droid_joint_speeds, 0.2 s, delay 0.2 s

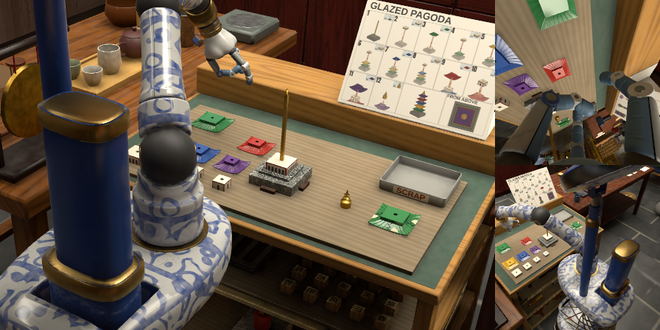R joints -42 46 -24 68 -11 61 76, 642 188 989, 31 -34 -89, 63 -63 46, 55, tips 0 16 116, 39 23 147, -39 23 147. Torso joints 522. Base. Camera -944 -722 1777, 76 42 -50, 50 -87 4

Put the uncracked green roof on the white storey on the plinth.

[0.15, 0.14, 0.39, 0.22, -0.12, -0.81, -0.80, 0.61, 0.000, 0.000, 0.000, 0.000, 0.000, 0.000, 0.000, 0.000, 0.000, 0.000, 0.000, 0.000, 0.00]
